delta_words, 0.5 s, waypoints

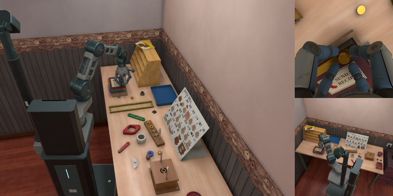R -183 1083 1607, 1 100 0, -92 1 -38, 35, tips 0 -27 158, 27 0 157, 0 27 157, -28 0 157. Base. Camera 1184, 1 61 79, 100 -1 0

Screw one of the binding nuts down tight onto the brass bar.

R near 1 ccw 22 close 15t500506499i490500500m500492499r509500499 B500500500
